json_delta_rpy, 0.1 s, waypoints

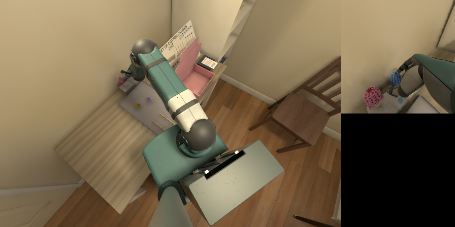R 755 83 120, 39 52 -76, 80 -60 0, 30, tips 16 15 124, 15 78 125, 6 43 74. Base. Head -30 66. Camera -8 144 943, 36 -20 -91, -49 -87 0

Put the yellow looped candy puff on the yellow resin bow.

{"arm": {"position": {"x": -2.0, "y": -3.5, "z": 0.0}, "rotation": {"roll": 0.1, "pitch": 0.0, "yaw": 0.1}, "grip": 0.32, "thumb": {"thumb_x": -0.6, "thumb_y": -0.9, "thumb_z": 0.0}, "index": {"index_x": 0.0, "index_y": 1.5, "index_z": 0.0}, "middle": {"middle_x": 0.0, "middle_y": 0.1, "middle_z": 0.9}}, "head": {"pan": 0.1, "tilt": -0.3}}
